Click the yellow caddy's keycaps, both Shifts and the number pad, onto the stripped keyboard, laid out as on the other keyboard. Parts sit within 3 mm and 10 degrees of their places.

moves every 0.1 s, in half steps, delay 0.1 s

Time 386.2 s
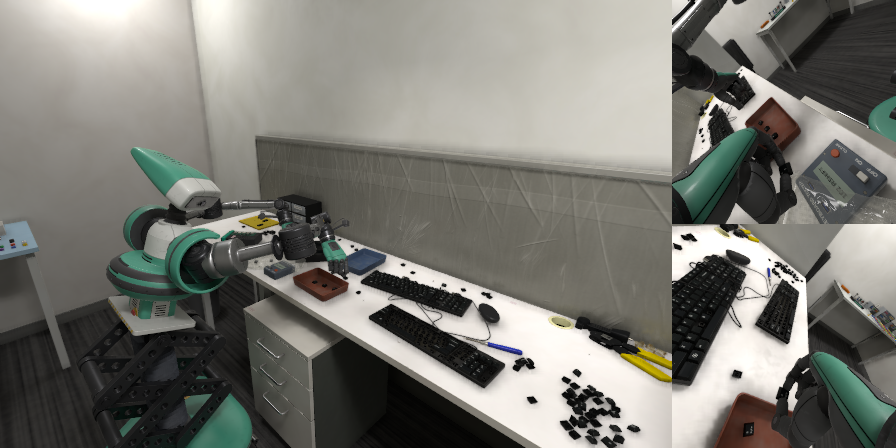C519 R504649541499600500553500415004t518533606i518560607m507545565r490543557l478541552e473588481 L452649592500600500447500585004t518466606i518440608m506455564r490458557l478459552e358603625

B496467503
B496472503
B497476503
B498481502
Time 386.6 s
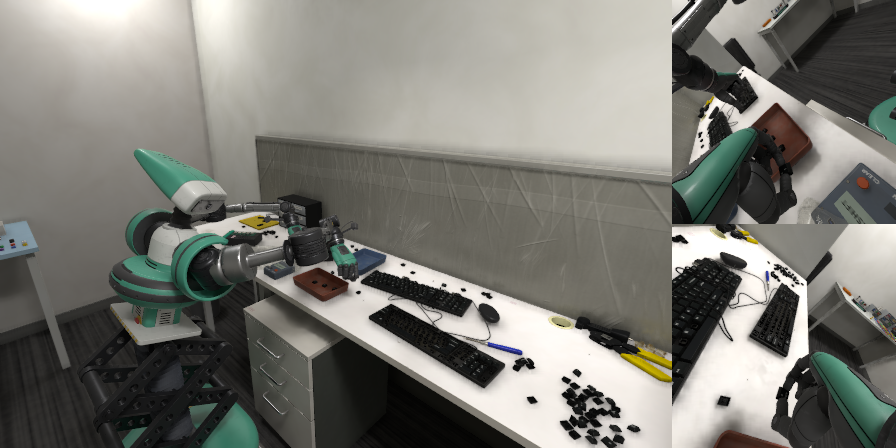C519 R511649533499600500554500416004t518533606i518560607m507545565r490543557l479541552e482588472 L459649583500600500446500584004t518466606i518440608m506455564r490458557l478459552e366603614

B499485502
B499490501
B499494501
B499497500
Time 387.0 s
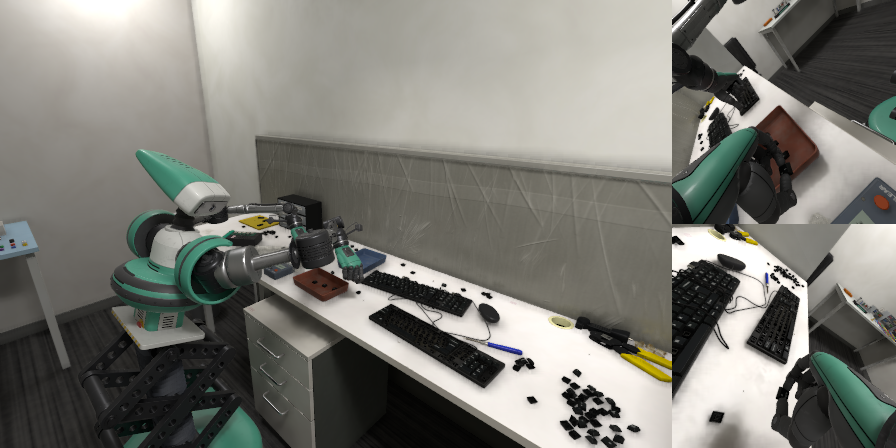C519 R516649528499600500554500416004t518533606i518560607m507545565r490543557l478541552e486588467 L463649579500600500445500584004t518466606i518440608m506455564r490458557l478459552e370603609

B500496500
B499492501
B498487502
B498482502
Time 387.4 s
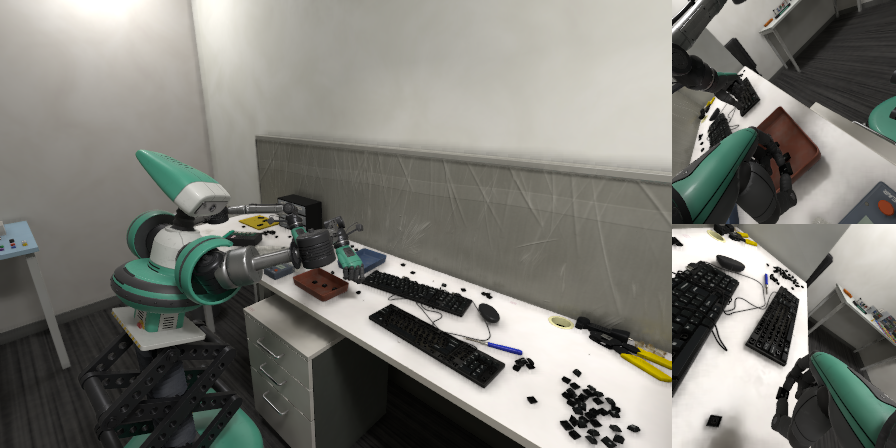C519 R517649527500600500555500416004t518533606i518560607m507545565r490543557l478541552e488588466 L464649577500600500445500584004t518466606i518440608m506455564r490458557l478459552e371603608

B498478502
B497474503
B496470504
B496465504
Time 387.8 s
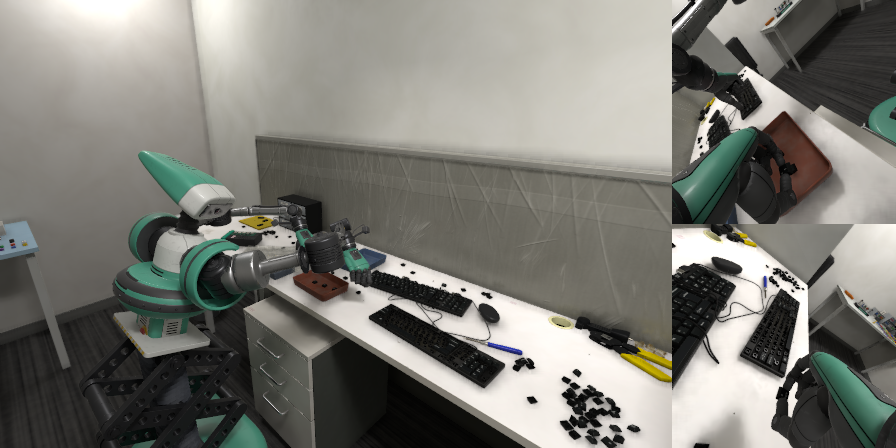C519 R522649522500600500555500417004t518533606i518560607m507545565r490543557l478541552e494588460 L469649572500600500445500583004t518466606i518440608m506455564r490458557l478459552e376603601

B496461504
B495457504
B495454505
B495451506
